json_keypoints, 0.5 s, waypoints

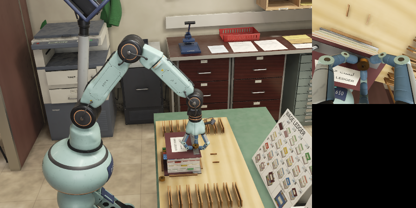R 460 -61 117, 1 0 -100, -17 -99 -1, 33, tips 0 -25 132, 21 12 132, -22 12 133. Base. Camera 296 -1515 1058, 0 90 -44, 100 -2 -5
{"arm": {"points": [458.3, -61.6, 237.3, 464.1, -35.1, 117.5, 455.3, -87.2, 117.2], "thumb": [0.0, -24.6, 132.3], "index": [20.7, 11.6, 132.1], "middle": [-21.9, 11.8, 132.6]}, "base": [0.0, 0.0, 0.000]}

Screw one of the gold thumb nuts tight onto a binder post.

{"arm": {"points": [458.5, -61.5, 237.4, 438.7, -44.8, 117.2, 480.8, -77.2, 117.5], "thumb": [0.0, -23.8, 132.1], "index": [20.6, 11.5, 131.8], "middle": [-22.2, 12.2, 132.9]}}
